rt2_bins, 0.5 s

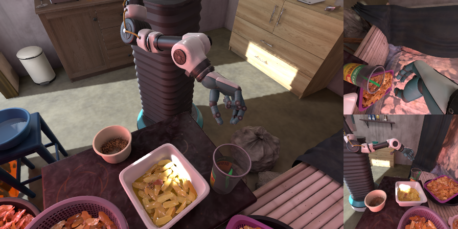R 590 -445 290, 53 -57 -63, 73 68 0, 22, tips 15 28 124, 24 65 126, 6 66 126, -10 40 66, -22 39 59. Camera 696 -821 701, -43 52 -73, 78 63 -1

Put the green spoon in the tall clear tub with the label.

1 128 128 128 128 128 128 194 128 128 128 128 128 128 128 128 128 128 128 128 128 128 128
